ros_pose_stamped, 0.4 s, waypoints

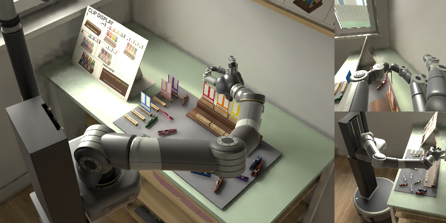R 675 238 238, 9 98 -15, 99 -10 -10, 2, tips 0 -15 175, 30 95 177, 0 11 176, -30 95 176. Base. Camera -231 -852 1361, 38 61 -69, 84 -54 0
pose: {position: {x: 0.6752, y: 0.2377, z: 0.2384}, orientation: {x: -0.585, y: -0.483, z: -0.459, w: 0.462}}
gripper: {position: 0.0019}
thumb: {thumb_x: 0.0000, thumb_y: -0.0147, thumb_z: 0.1747}
index: {index_x: 0.0303, index_y: 0.0949, index_z: 0.1765}
middle: {middle_x: 0.0000, middle_y: 0.0106, middle_z: 0.1764}
ring: {ring_x: -0.0303, ring_y: 0.0950, ring_z: 0.1759}
base: {forward: 0.0000, left: 0.0000, turn_left: 0.000}

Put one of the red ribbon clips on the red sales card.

pose: {position: {x: 0.6757, y: 0.2385, z: 0.2334}, orientation: {x: -0.581, y: -0.484, z: -0.465, w: 0.461}}
gripper: {position: 0.0000}
thumb: {thumb_x: 0.0000, thumb_y: -0.0072, thumb_z: 0.1722}
index: {index_x: 0.0303, index_y: 0.0931, index_z: 0.1771}
middle: {middle_x: 0.0000, middle_y: -0.0013, middle_z: 0.1719}
ring: {ring_x: -0.0303, ring_y: 0.0929, ring_z: 0.1770}
base: {forward: 0.0001, left: 0.0000, turn_left: 0.000}
